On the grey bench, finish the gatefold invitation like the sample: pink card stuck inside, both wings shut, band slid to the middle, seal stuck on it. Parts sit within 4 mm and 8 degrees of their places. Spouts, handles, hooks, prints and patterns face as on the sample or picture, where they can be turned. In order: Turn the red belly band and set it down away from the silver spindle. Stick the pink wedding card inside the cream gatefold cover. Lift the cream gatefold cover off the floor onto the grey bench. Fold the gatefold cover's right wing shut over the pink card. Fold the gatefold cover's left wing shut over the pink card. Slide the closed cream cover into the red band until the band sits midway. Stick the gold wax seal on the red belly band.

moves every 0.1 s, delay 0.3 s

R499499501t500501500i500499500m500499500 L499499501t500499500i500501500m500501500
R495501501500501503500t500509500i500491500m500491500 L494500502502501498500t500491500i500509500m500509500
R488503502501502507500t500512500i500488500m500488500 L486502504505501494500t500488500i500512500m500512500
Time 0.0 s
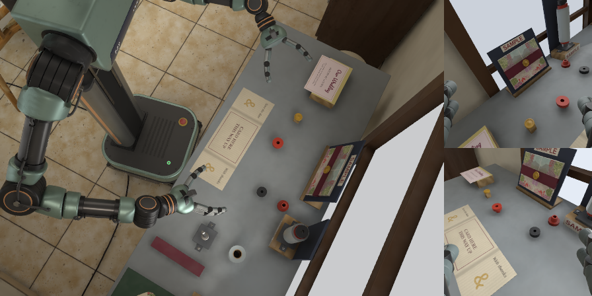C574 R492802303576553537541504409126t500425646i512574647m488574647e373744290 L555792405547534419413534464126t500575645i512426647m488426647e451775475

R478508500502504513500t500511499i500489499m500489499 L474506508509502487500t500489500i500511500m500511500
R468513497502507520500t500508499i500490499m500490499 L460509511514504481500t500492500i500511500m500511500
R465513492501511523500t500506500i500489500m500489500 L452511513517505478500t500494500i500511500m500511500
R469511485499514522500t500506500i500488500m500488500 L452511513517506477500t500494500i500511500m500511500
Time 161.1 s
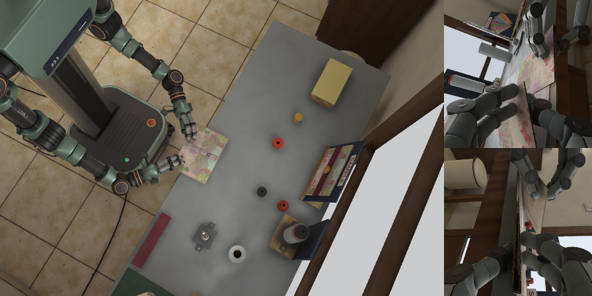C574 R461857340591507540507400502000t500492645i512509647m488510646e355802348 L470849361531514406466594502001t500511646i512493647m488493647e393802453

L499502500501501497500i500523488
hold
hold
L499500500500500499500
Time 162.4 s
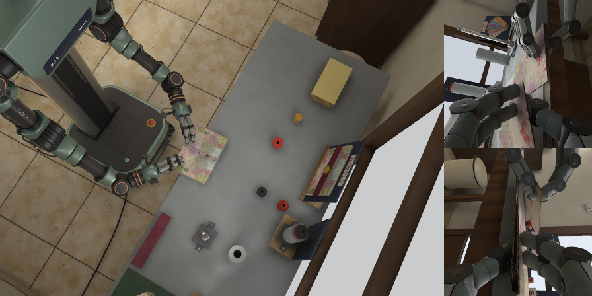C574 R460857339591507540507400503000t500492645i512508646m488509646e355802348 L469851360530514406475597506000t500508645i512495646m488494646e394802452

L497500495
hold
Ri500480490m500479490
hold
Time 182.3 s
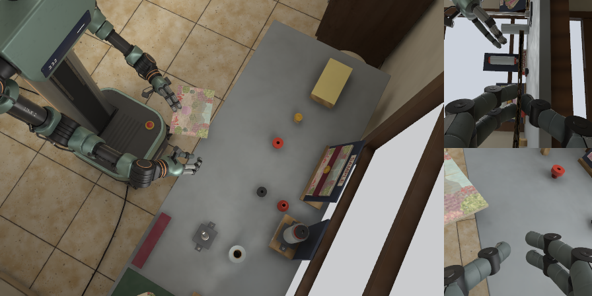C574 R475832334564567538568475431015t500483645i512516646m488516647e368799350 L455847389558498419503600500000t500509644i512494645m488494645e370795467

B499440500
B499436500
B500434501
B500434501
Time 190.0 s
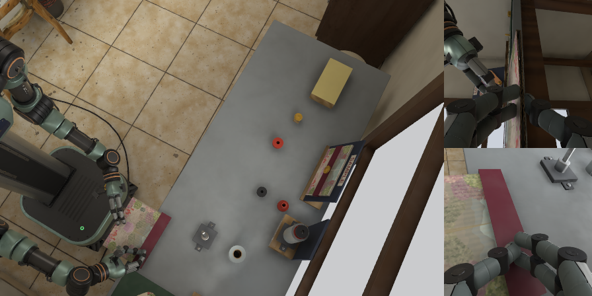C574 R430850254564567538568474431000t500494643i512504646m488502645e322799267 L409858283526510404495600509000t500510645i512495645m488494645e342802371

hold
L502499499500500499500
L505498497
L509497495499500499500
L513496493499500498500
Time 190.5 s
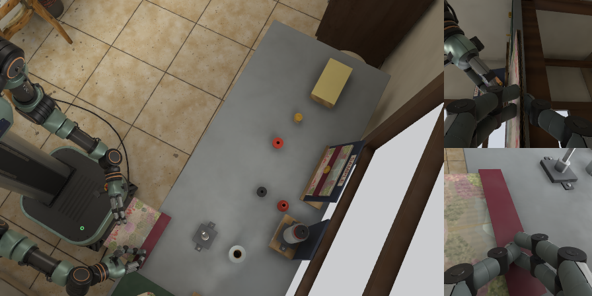C574 R430850254564567537568474431000t500494643i512504646m488502645e322799267 L409858283525509404496600509000t500510645i512495645m488494645e343802372

L517497491
L519498490
L520499490
L519499490
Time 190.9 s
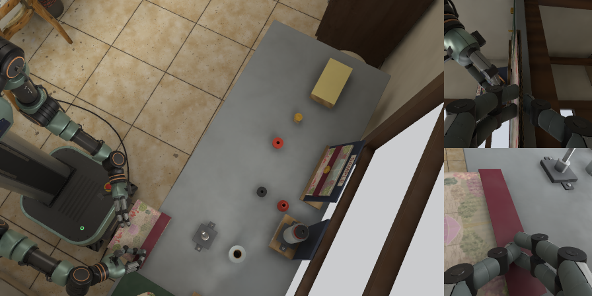C574 R430850254564567537568474431000t500494643i512504646m488502645e322799267 L414857281525508403498600507000t500509645i512495645m488494645e346802370

L515499492
L510499494
L505499497
hold
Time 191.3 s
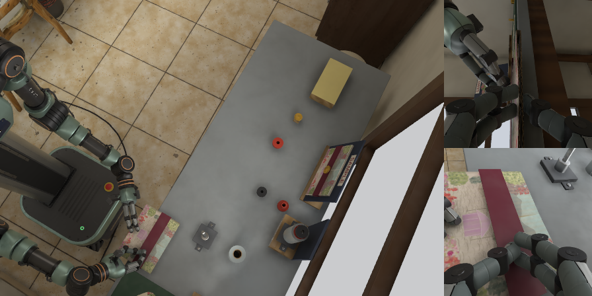C574 R430850254564567537568474431000t500494643i512504646m488502645e322799267 L423857276525508403498600507000t500509645i512494645m488494645e355802366

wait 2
Rt500498501i500502500m500504501 Lt500486493i500510495m500509496
Rt500489502i500511501m500513502 Lt500499500i500501500m500501500
Rt500479502i500520501m500523502 Lt500502500i500499500m500499500
Rt500479501i500521501m500519501 Lt500503500i500498500m500498500
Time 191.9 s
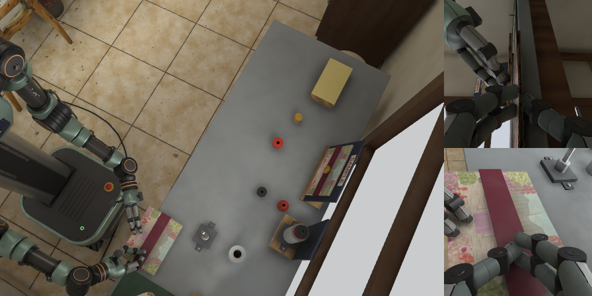C574 R430850254564567537568474431000t500494643i512504646m488502645e322799267 L425857275525508403498600508000t500509645i512494645m488494645e358802364

Ri500515500m500520500 Lt500503499i500497499m500496499
Rt500491501m500510500 Lt500507499i500491500m500491500
Rt500496500 Lt500508500i500490501m500491501
Rt500497500m500501500 Lm500492501
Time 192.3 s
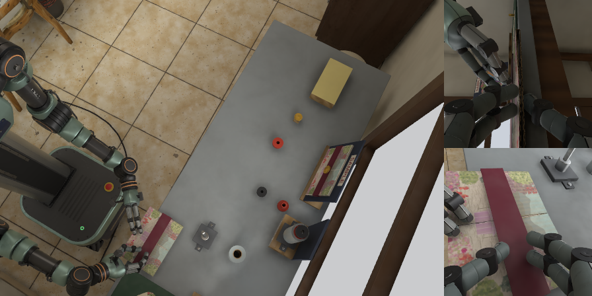C574 R430850254564567538568474431025t500478645i512520647m488520647e322799267 L425857275525508403498600508003t500513645i512492645m488493646e358802364

Rm500499500 Lt500502501
Li500498501
Rt500499501 Lt500499500
Rt500500501
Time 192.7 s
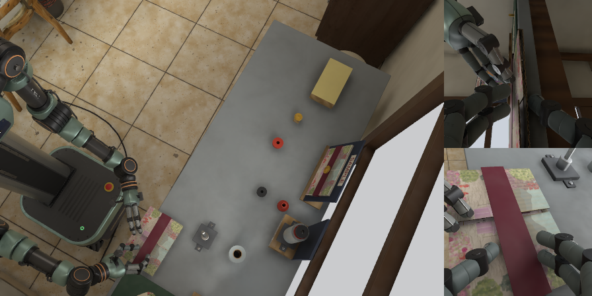C574 R430851254564567538568474431041t500470645i512528647m488529647e322799267 L425857275525508403498600508020t500520645i512483646m488484646e358802364

L498499502
L496499505
L492500511
L488500519
L486494521
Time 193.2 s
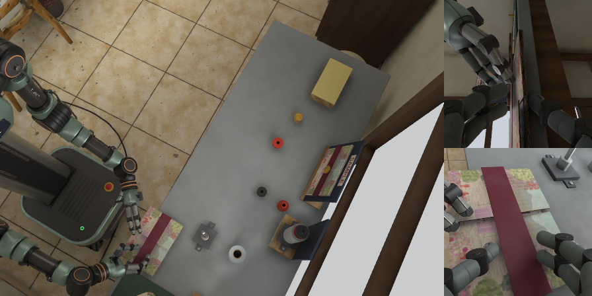C574 R430851254564567538568474431041t500470646i512528647m488528647e322799267 L424857275525508403498600508022t500520645i512481647m488481646e357802365

L487483517
R499493500 L491476512
R499483500 L496473505
R500475500t500501500 L499478501
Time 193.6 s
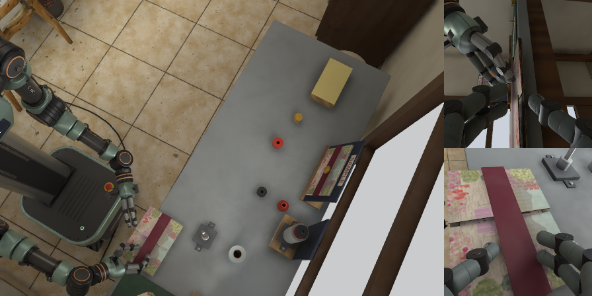C574 R430851254564567538568474431040t500470646i512528647m488528647e322799267 L420855283525508403498600508022t500520645i512481647m488481646e351803370

R500473501 L500489500
R500480501
R500491500
hold
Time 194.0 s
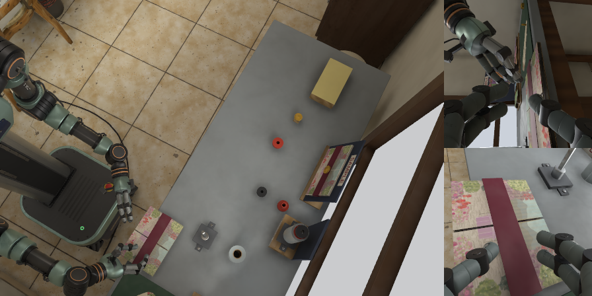C574 R430843254564567538568474431040t500471646i512528647m488528647e322799268 L418846285525508403498600508022t500520645i512481647m488481646e343802375

R499499500
hold
R496499501499499498500 L501499504500499501500t500509500i500491500m500491500
R491499500497498495500 L504498511501497502500
R481500500494497490500 L510496522504495504500
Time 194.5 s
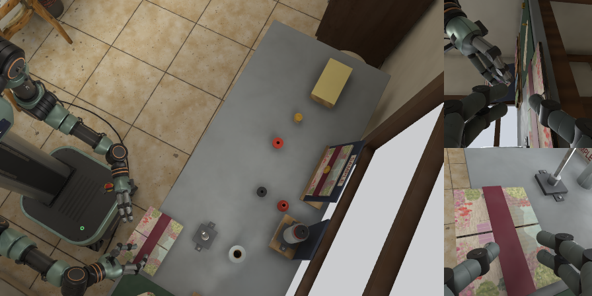C574 R430839254564567538568474431040t500471646i512528647m488528647e322799268 L418845285525508403498600508022t500520645i512481647m488481646e343802375

R470500500489495485500 L516495534507492507500
R461499500485494481500 L521494543508490509500
R454500500481494479500 L524494549509489510500
R451500500479496480500 L525494549509488510500
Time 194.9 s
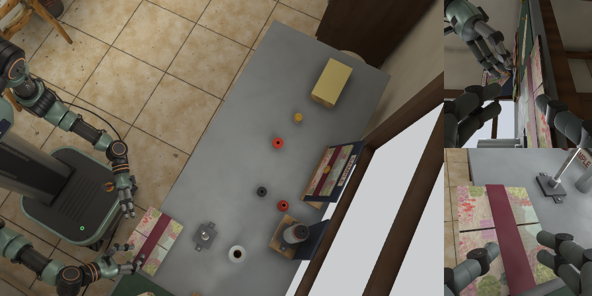C574 R426840254568564536567466435040t500471646i512528647m488528647e316801270 L421845290528512405494599510038t500528645i512474647m488473646e342802379

R449499500478497481500 L525494548509487510500
R448496499477498483500 L525493548509487510500
R447493499476499486500 L526493548509488510500
R449489499476501488500 L526493549509488511500
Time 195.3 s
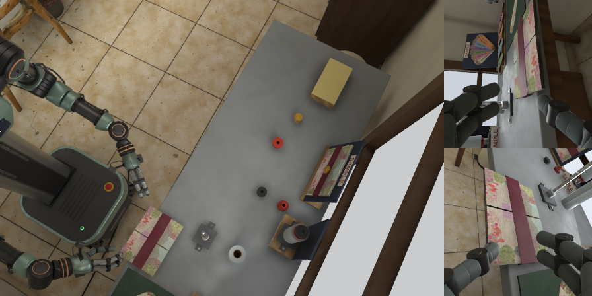C574 R408839254582551526557432454040t500471646i512528647m488528647e290802277 L432843310540529413478595521039t500529645i512472647m488472646e343798397

R454485500478502491500 L526493549509487511500
R463486500482501494500 L526494549509487510500
R475490499488501496500 L527494548509487510500
R486494499493501498500 L527494548509487511500
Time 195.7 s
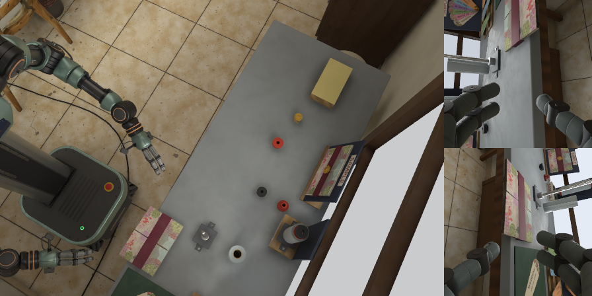C574 R385836253591539511540410483040t500471646i512528647m488528647e263794282 L444841332548547426459587529039t500529645i512472647m488472646e351790416

L527495548509487511500
L527495549509487511500
L527494547509487510500
L527493547509487510500
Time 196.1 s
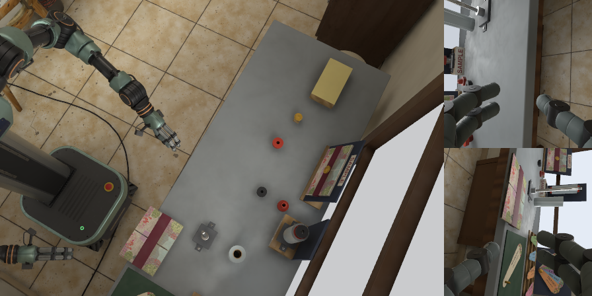C574 R373831253594535502535406501040t500471646i512528647m488528647e251785284 L455838353552564443441575531039t500529645i512472647m488472646e365776432

L526494547510488510500
L526494548510488510500
L527493548510488510500
L526494546509488510500
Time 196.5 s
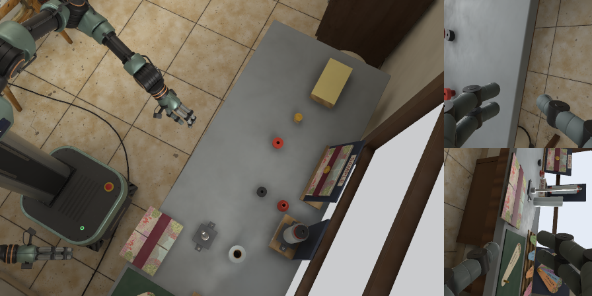C574 R373831253594535502535406501040t500471646i512528647m488528647e251785284 L468836375549579463425560528039t500529645i512472647m488472646e379760440

L525494545509489509500
R499499499 L520495535507491508500
L513496524505494505500
L506498513503496503500
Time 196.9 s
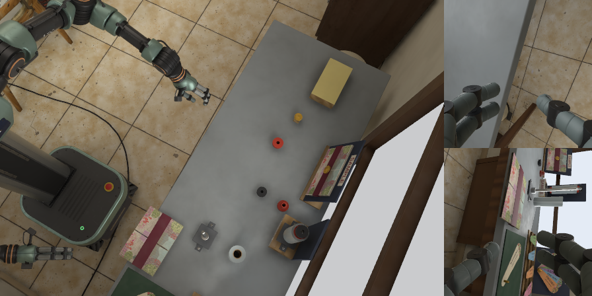C574 R373831253594535502535406501040t500471646i512528647m488528647e251785284 L480834397541590483412544520040t500529645i512472647m488472646e387757438

L501498505502498501500
hold
hold
hold
